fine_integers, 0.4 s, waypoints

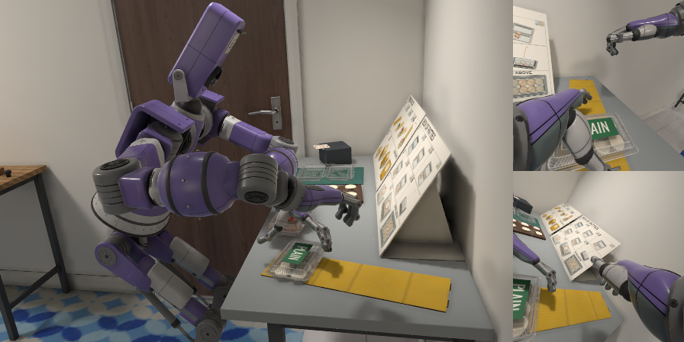R 526 -444 159, 24 20 -95, 76 57 31, 0, tips 64 96 80, 23 80 105, 4 84 111, -13 78 106. L 429 -324 53, -14 -65 -75, -97 26 -4, 96, tips 15 36 106, 21 -130 106, 4 -130 108, -13 -131 104. Base. Camera 544 -1234 545, -19 94 -30, 98 17 -9
52611,-44439,15902,13299,26671,4315,0,6433,9588,7996,2294,8029,10521,448,8439,11063,-1306,7829,10596,42862,-32434,5311,15188,-20071,6195,9600,1527,3613,10649,2120,-13025,10647,435,-13028,10797,-1265,-13104,10412,0,0,0

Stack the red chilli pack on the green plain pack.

52640,-44419,15882,13300,26675,4308,0,6484,9601,7934,2286,8071,10593,445,8426,11059,-1323,7869,10531,41024,-17308,8199,16325,-20119,5971,9600,1470,3552,10695,2127,-13074,10615,439,-13026,10803,-1270,-13101,10418,-19,27,-4
